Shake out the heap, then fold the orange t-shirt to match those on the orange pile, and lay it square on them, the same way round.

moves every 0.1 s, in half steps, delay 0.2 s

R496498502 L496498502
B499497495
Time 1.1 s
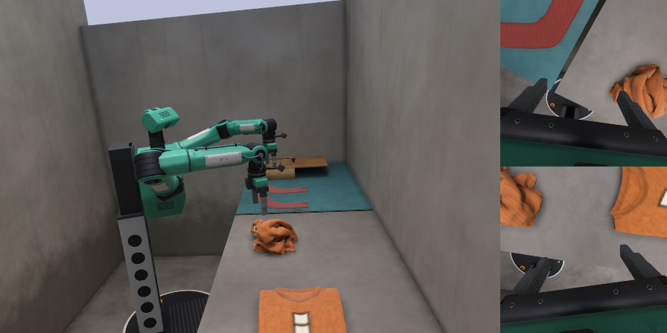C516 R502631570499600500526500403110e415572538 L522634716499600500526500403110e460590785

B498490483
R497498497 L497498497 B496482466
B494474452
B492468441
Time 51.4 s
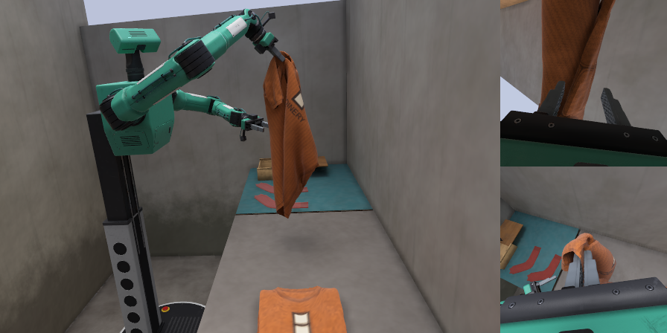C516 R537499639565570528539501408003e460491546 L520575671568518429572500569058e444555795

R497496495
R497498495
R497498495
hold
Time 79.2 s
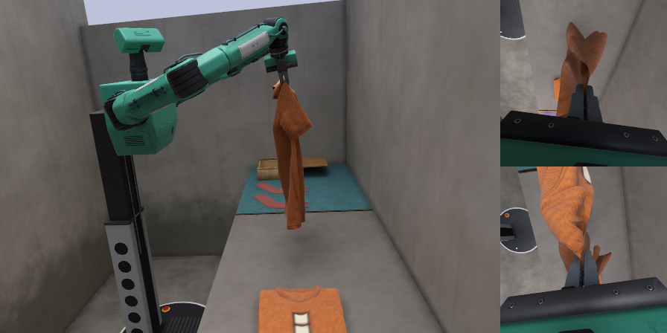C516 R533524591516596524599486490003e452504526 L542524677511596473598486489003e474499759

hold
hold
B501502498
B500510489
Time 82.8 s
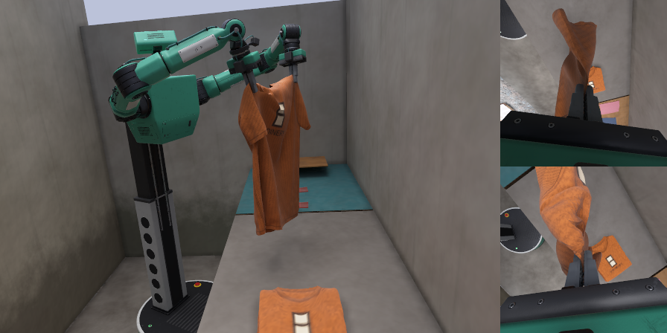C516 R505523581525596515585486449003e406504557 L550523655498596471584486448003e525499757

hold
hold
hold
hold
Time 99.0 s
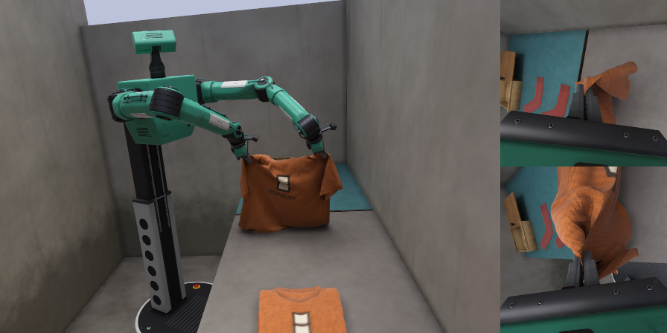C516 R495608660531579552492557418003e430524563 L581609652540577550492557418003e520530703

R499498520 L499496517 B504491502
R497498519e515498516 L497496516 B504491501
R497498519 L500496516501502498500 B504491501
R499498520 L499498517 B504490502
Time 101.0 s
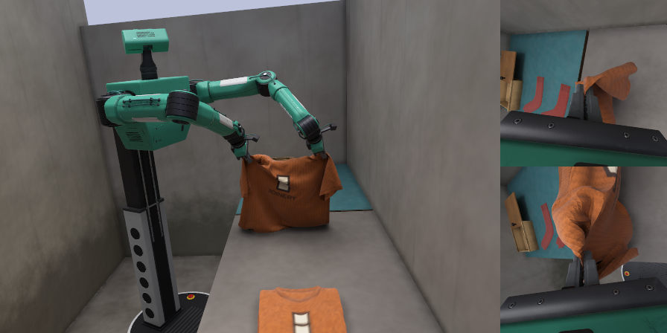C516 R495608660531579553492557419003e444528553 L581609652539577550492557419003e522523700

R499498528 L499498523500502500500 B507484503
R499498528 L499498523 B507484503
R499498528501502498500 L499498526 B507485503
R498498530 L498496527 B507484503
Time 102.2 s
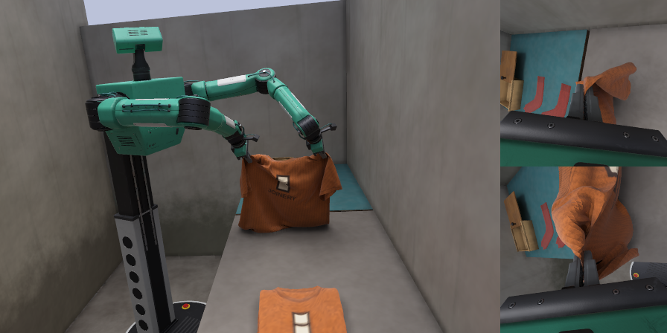C516 R495608661531579552492557418003e454533548 L581609652539577550492558419003e520520697

R498498527 L498496527500502500500 B506484503
R499496528e509502526 L499496526 B507484503
R499496528e509498526 L501496524 B507484503
R499498528502502501500e509500529 L501498524 B507485503
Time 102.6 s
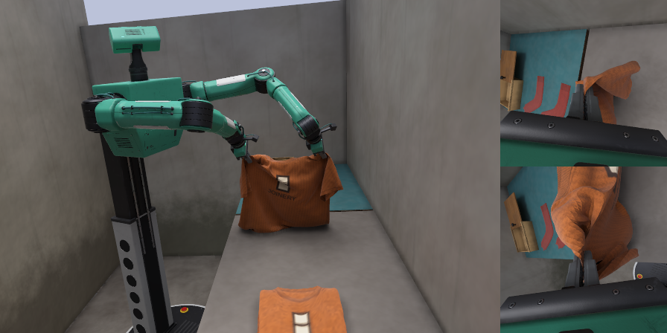C516 R495609660532579552492557418003e456535546 L580609652539577550492557419003e519519696

R499498526e508506525 L499498523500502500500e498494512 B506485503
R501496527 L498496524e499494510 B506485502
R498498527 L498496524 B506485502
R496498526500502500500 L496498523501502498500 B506485503
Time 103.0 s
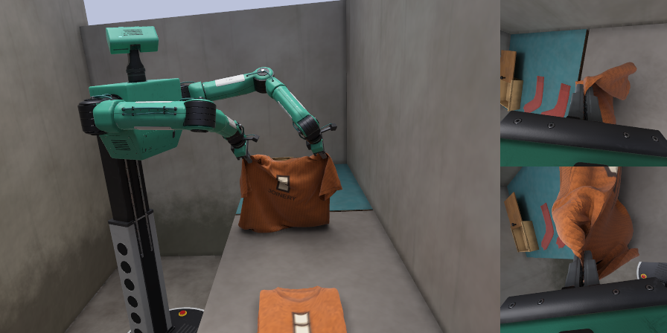C516 R495608660531579552491557419003e459535546 L581609652539577550492557418003e518518694

R499498526 L499496523 B506485503
R498498524 L500496521 B506486503
R498498524 L500496521 B506486503
R501498524501502498500 L500498521 B506486502
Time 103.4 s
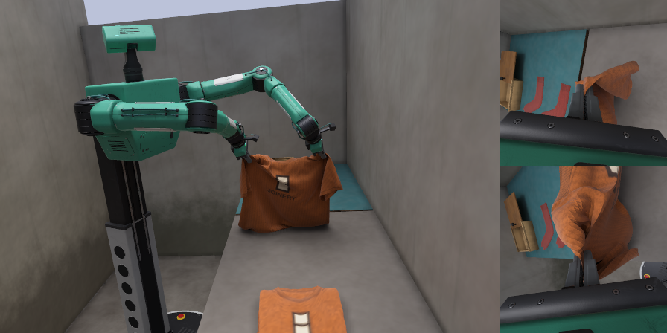C516 R495608660531579552491557418003e460536545 L580609652540577550492558419003e516517693

R498496524 L499496520500502500500 B506486502
R497496521 L497496519 B506487502
R497496521e503498524 L497496519 B505488503
R499498523500502500500 L499498520 B505488503
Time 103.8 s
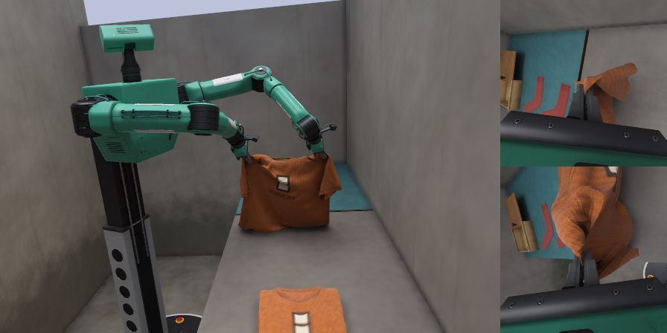C516 R495609660531579552491557419003e461538544 L581609652539577550492557419003e514517691

R500498521 L499498520 B505488502
R496498520 L497498519500502500500 B505488502
R499498517 L498496514 B505489502
R499496517 L498496514 B504489502
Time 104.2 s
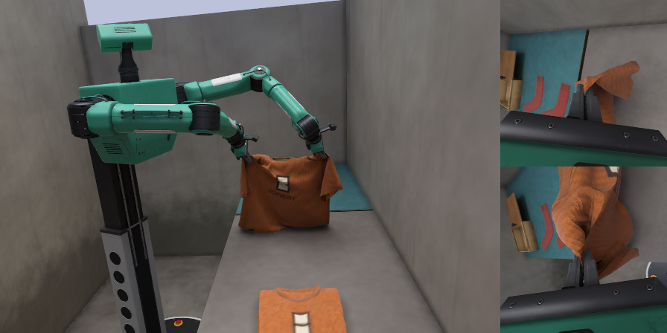C516 R495608660531579552491557418003e462538544 L581609652539577550492557418003e513516689

R499496517 L498496514 B504490502
R497498516500502500500 L497496516 B504490502
R497498516 L498496514 B504491501
R497498516 L500496513501502498500 B504491501
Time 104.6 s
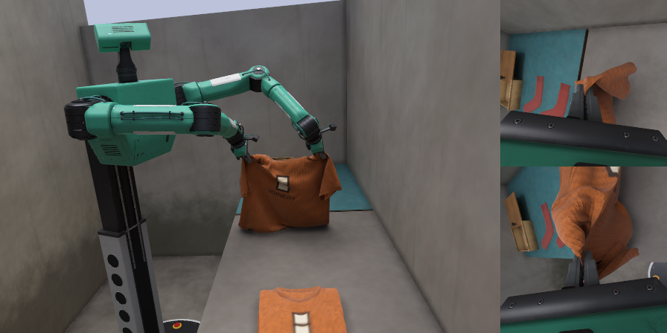C516 R495608660531579553492557418003e462538543 L580609651539577550492557418003e511516688

R497498513 L498496512 B503492501
R498498512e500498513 L498498512 B503492502
R498496512e500496513 L497496510500500500500 B503493502
R497496513 L497496510 B503494501
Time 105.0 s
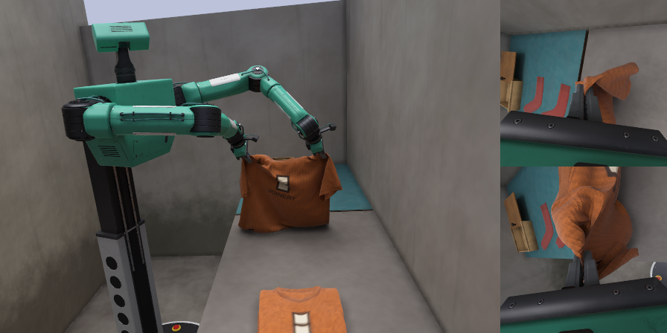C516 R495608660531579552491557418003e463539543 L581609651540577550492558419003e510516687

R497498510 L498498509 B502494501
R498498509501502498500 L498498509 B502494501
R498496506e499514504 L496496507 B502495501
R496496505e499520504 L496494505 B502496501
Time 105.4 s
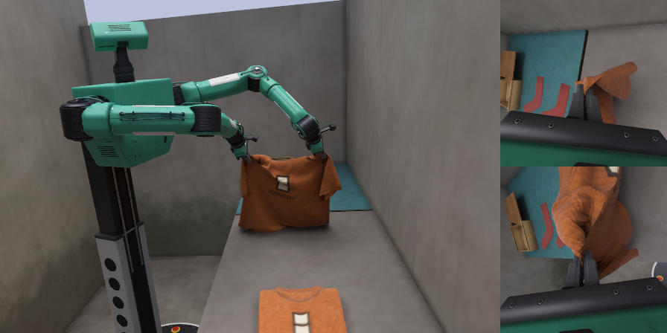C516 R495608660531579552492557418003e463539543 L580609651539577550492557418003e509516686

R496498505e499522507 L498496506 B502496501
R495498506e498522506 L498498506500502500500 B502497500
R496498505e497520503 L497498503 B501498500
R499498502500500500500e499512504 B501498500
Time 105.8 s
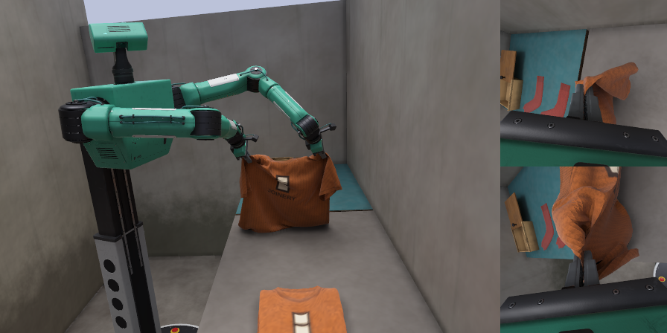C516 R495608660532579552492557418003e463542542 L580608651539577550492557418003e508516686

R496500502e499510504 L496498502
Re499510502
hold
hold
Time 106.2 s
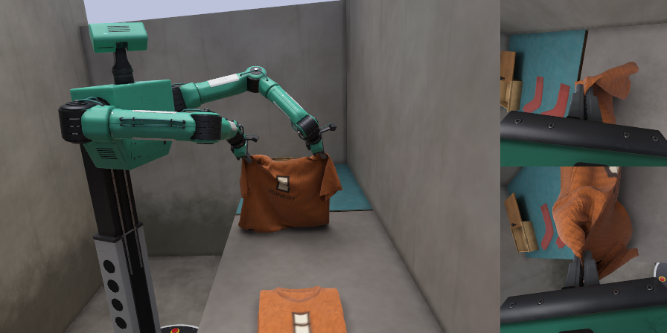C516 R495608660531579552492557418003e462545541 L581609651540577550491557418003e508516686

hold
hold
hold
hold
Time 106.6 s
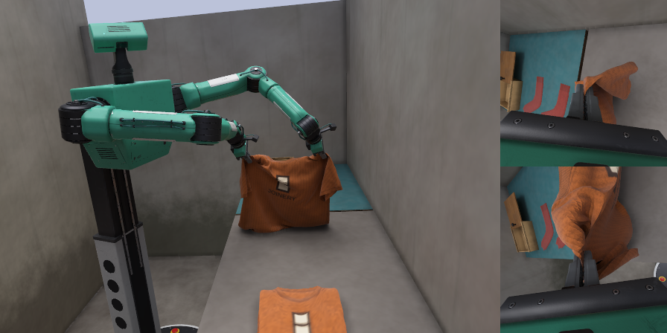C516 R495608660532579552492557418003e462545541 L581609651540577550491557418003e508516686

hold
R496496499
Re500504500 Le501508498
Re500506500 L496496499e501510498
Re500508500 Le498510499
Re502508501 Le498510499
Re501510498 Le498514499
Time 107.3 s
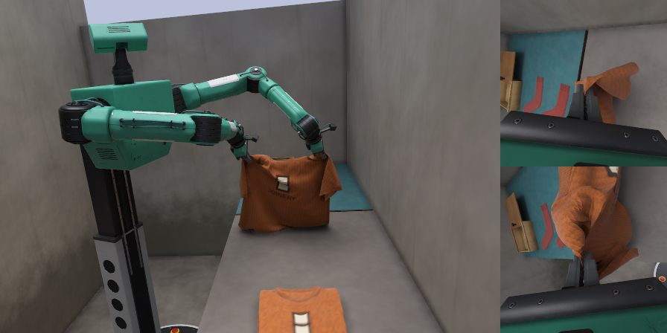C516 R495608660532579552492557418003e462546541 L581609651540577550491557418003e508517686

Re501512498 Le499514502
R496496499e501514498 Le499516502
Re501512498 Le497518500
Re501514498 Le496520502
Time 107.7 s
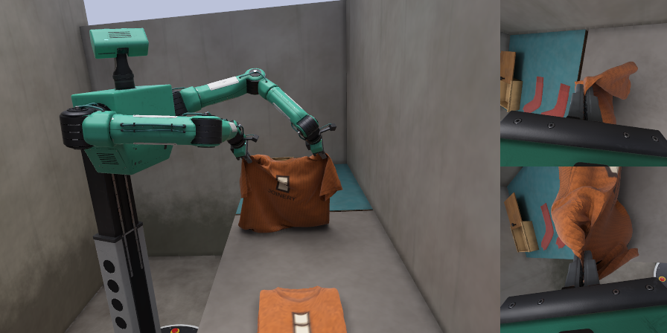C516 R495608660532579552492557418003e463547541 L580609651540577550491557418003e507519687

Re501518498 L496494499e497520503
Re501516498 Le497520503
Re501518498 Le496522502
Re501522498 Le496526502
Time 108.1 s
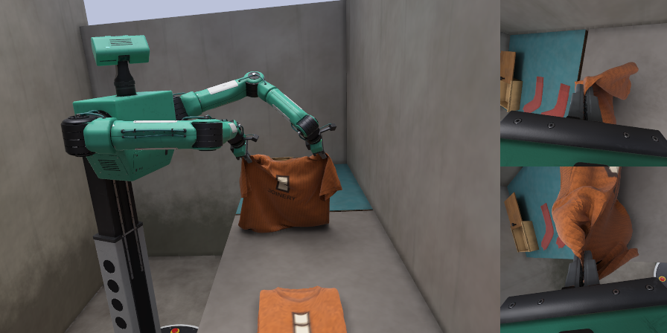C516 R495608660532579552492557418003e463550540 L581609651540577550491557418003e506522689

Re501520498 Le496526502
Re500520500 Le496526502
R496496499e500522500 Le496526502
Re500522500 Le496526502
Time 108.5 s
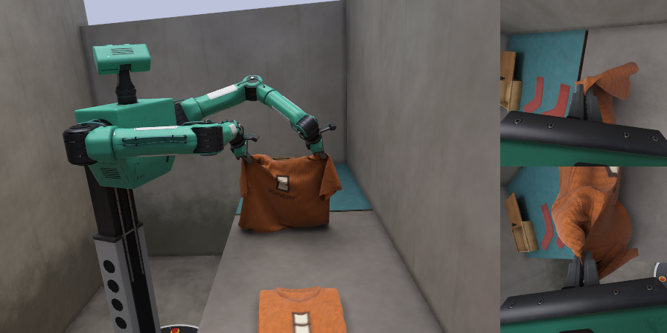C516 R495608660532579552492557418003e463554540 L581608651540577550491557418003e504527690

Re500522500 Le497526500
Re500520500 Le496524499
Re500522500 Le496526499
Re499524502 Le496528499
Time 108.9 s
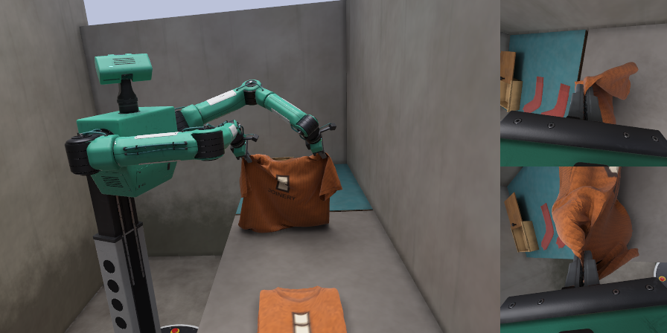C516 R495608660532579552492557418003e463558539 L581608651540577550491557418003e503532692

Re499524502 Le496530499
Re499524502 Le496530499
Re499526502 Le496530499
Re499526502 L496496499e496530499
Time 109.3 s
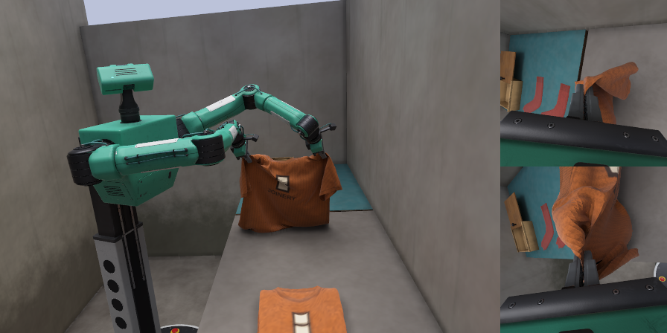C516 R495608660532579552492557418003e463562539 L581608651540577550491557418003e501538693

Re499526502 Le496530499
Re497524503 Le497530497
Re497524503 Le497528497
Re497524503 Le498528496
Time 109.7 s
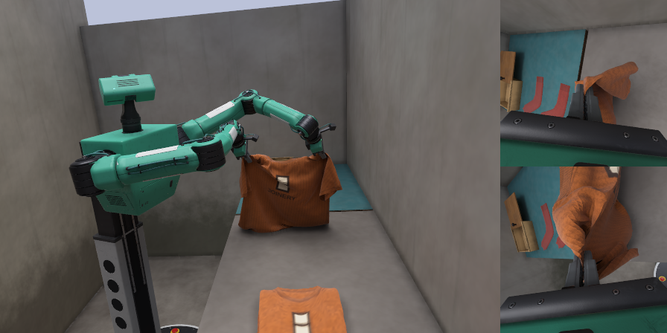C516 R495608660532579552492557418003e463567539 L581608651540577550491557418003e499544693

Re497524503 Le497526495
Re497526503 L496498499e497528495
R496498499e497526503 Le497530495
Re496526505 Le497530495
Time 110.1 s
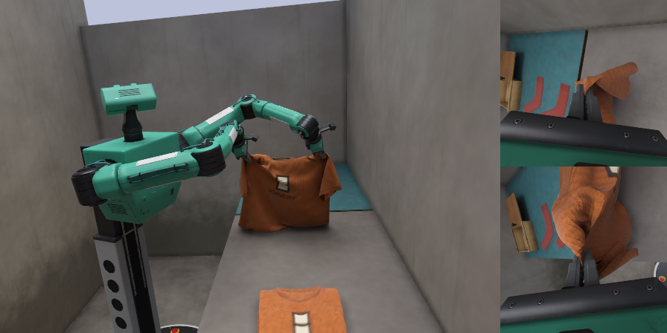C516 R495608660532579552492557418003e462571540 L581608651540577550491557418003e498549694

Re496526505 Le497530495
Re496524505 Le497528495
Re497520503 L497498500e500524494
Re499518504 Le500520494
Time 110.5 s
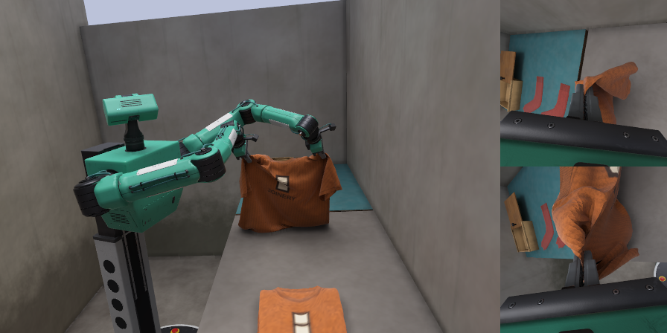C516 R495608660532579552492557418003e461576540 L581608651540577550491557418003e496555693

Re499518504 Le500518494
R496500499e499516504 Le500518494
Re499514504 Le502514494
Re500512503 Le502512494
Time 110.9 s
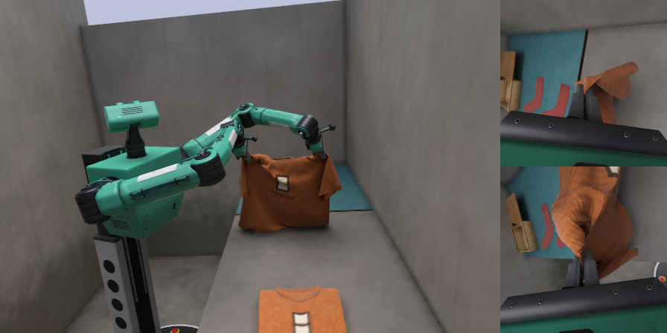C516 R495608660532579552492557418003e461579541 L581608651540577550491557418003e496559693

Re499512502 Le502512494
hold
L496498499
hold
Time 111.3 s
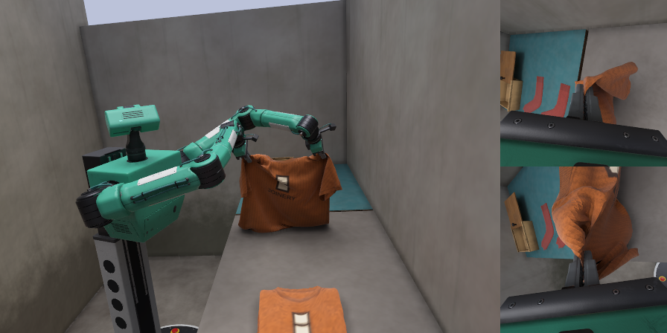C516 R495608660532579552492557418003e460581541 L581609651540577550491557418003e495562693

hold
hold
hold
hold
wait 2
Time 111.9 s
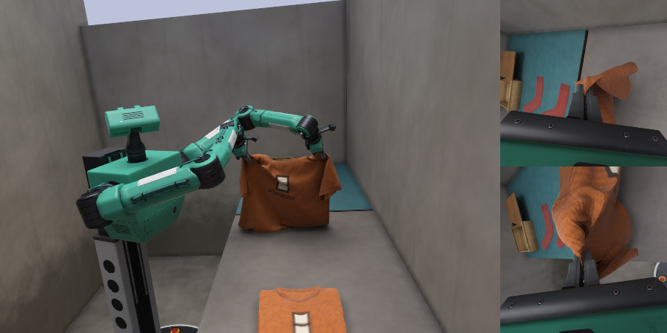C516 R495608660532579552492557418003e460581541 L581609651540577550491557419003e495562693

hold
R495502496502500501500 L498500496
R497518485504500501500 L500516484501500498500
R499534470 L505532470503500497500
R497544458504498501500 L504542456504502495500e523520467
R490546450504498501500 L500544450505504494500e526534472
R486548449506500500500 L497546448505504494500e529534469
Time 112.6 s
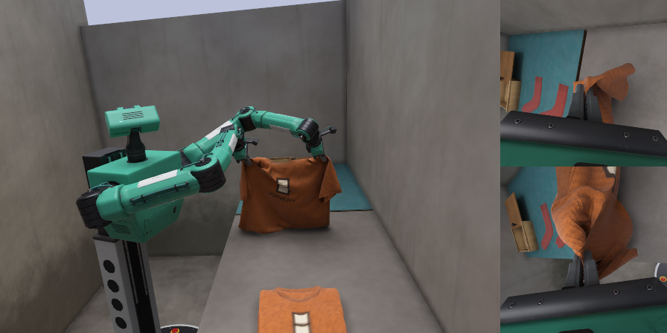C516 R495613657532578553492558419003e461584537 L581613648540576551492558419003e497563690

R486550449 L496548446502504494500
R487554444504500501500 L495552444504504495500
R485556440506500500500 L496556439504504495500
R488558437506500500500e489542433 L496558436504504495500
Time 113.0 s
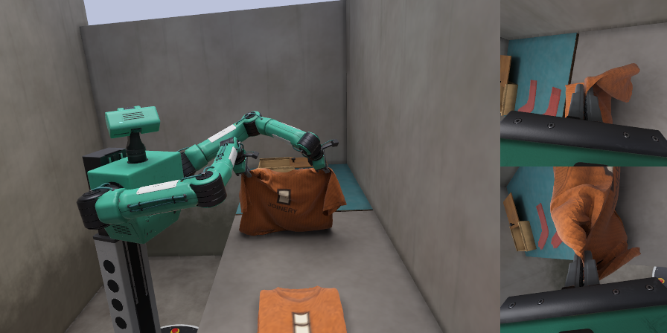C516 R493622647531577556492561421003e461592524 L582622639544573552492561421003e502569684

R488560437506500500500e484544429 L495558435507502495500
R486562436e481550429 L495556435505502497500
R488562434504500501500 L493558434505502497500
R490560434506500500500 L492560435505502497500
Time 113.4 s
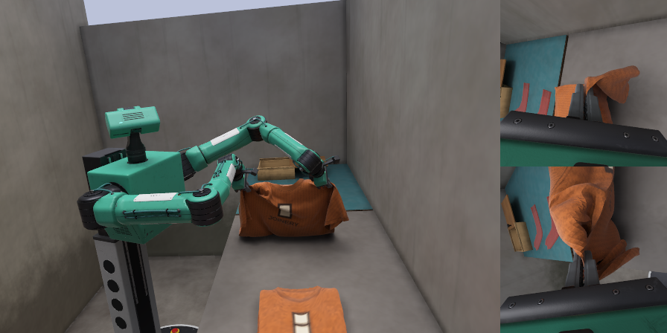C516 R491636633532574559492565424003e459602509 L581637624548569554493564424003e507573671

R490562434506500500500e467548430 L492560435507502498500
R489560436506500500500 L493556434
R489558436506500500500 L492556435506500500500
R491556437506498500500 L492552438506500500500
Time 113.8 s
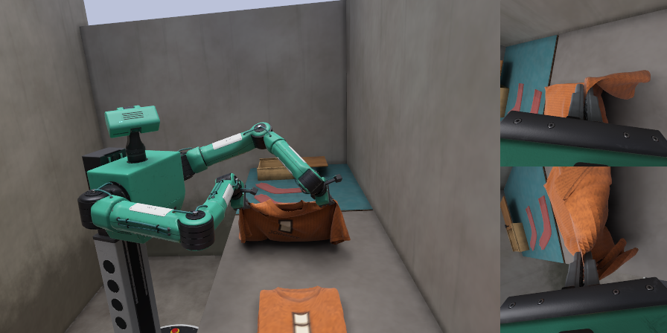C516 R489650619532571562492567427003e453613494 L580650609549566556493567427003e511580656

R491556440506500500500 L491554440504502498500
R491552443506500500500e454534446 L494552442504502498500
R493550444506500500500e455526451 L494548445507502498500
R493548447 L493544447
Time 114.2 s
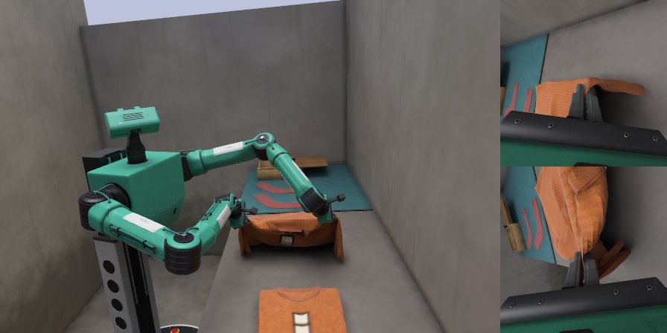C516 R488662607532569565493570429003e443623480 L579661597549564559493570429003e513589641

R492546448503500500500 L493542449504500498500
R492542454506500500500 L494540455504500498500
R492536459 L494534461504502498500
R494522476 L497520476503502500500
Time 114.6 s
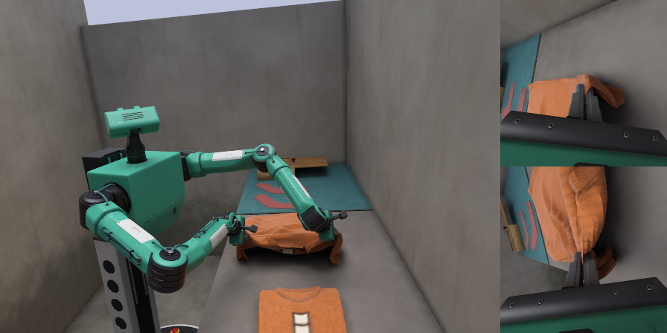C516 R486674593532566568493573432003e434629471 L577673584550562561494573432003e511598626

hold
L497498503
hold
R499498502
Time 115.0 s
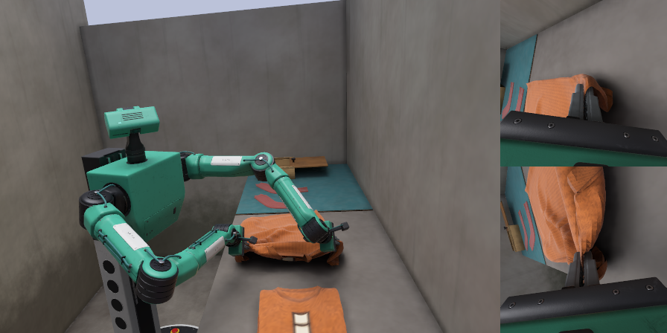C516 R486679587533565569493575434003e429632467 L577679578550560562493574434003e510604619

hold
hold
R493488502500498500500 L492502501500498500500
R487478502 L485508503499498502500
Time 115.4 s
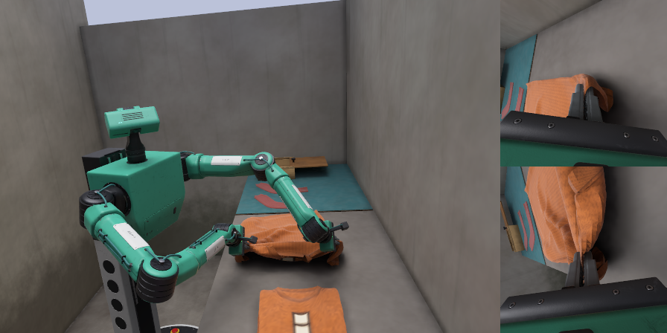C516 R486679588533565569493574434003e429632467 L577679578550560562493574433003e510603619

R483472504500498500500e504476495 L480512502497498503500
R482470506499498502500e505476497 L477512502497496503500
R479468506497496503500e506478500 L476514503500496503500
R479468506497496503500e506476500 L473514504499496504500
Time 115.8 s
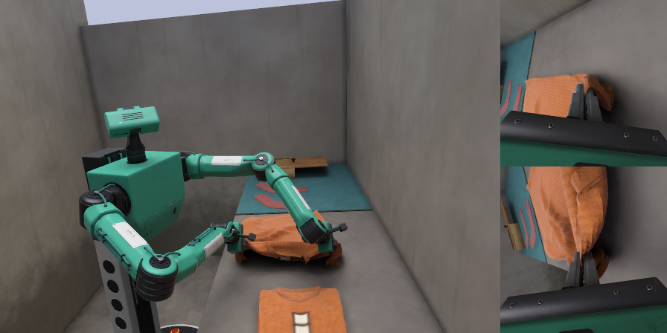C516 R484675588532565569494574433003e429629466 L574680578549561562493574433003e510604620

R476470506499496504500e502476494 L469516503499496504500
R474470506499494504500e503478497 L466516503499494504500
R472474508499494504500e503480497 L463516503499494504500
R472476508499494504500 L462514502498494506500
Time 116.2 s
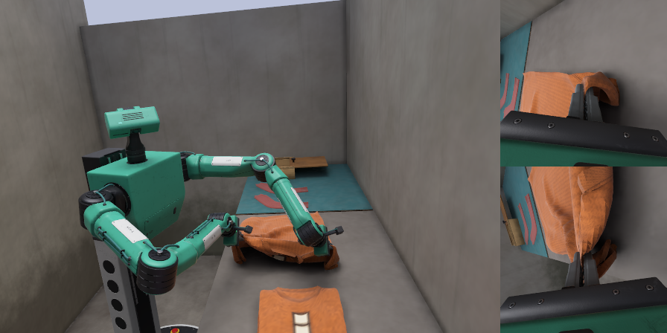C516 R480669589529567569493573432003e430624465 L569684579545563563493573432003e510605620

R469480508498494506500 L462514502498494506500
R467482508499494507500 L459514502498494506500
R468482510499494507500 L459514502498496506500
R468484510499492507500 L459512502498494506500
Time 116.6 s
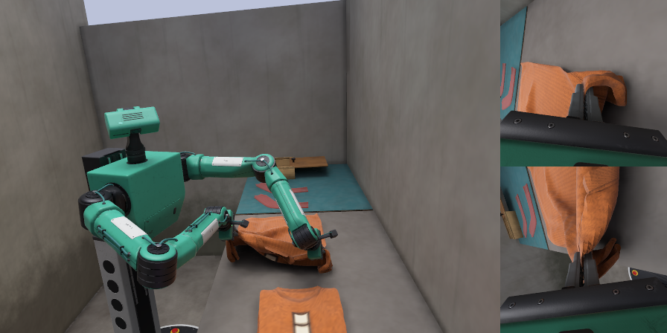C516 R475665590524568569494572431003e431620465 L562687579540566564493572431003e510606621

R465486510499492507500 L459510502500494506500
R467488508499492507500 L459510502500494506500
R469492508499492507500 L459510502498494506500
R471494509499492507500e505494504 L463508503498496506500
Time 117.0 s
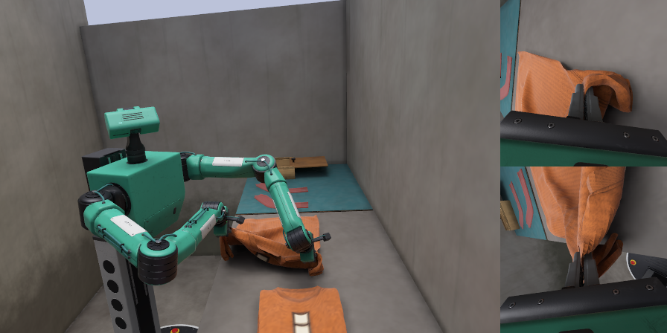C516 R467661592516570569493571430003e431617466 L552691579534568565493571429003e511607623

R472494508500494506500e503492505 L466506503499496504500
R475496508499496504500 L472504502499496504500
R483498504 L482502500
R493498502500498503500
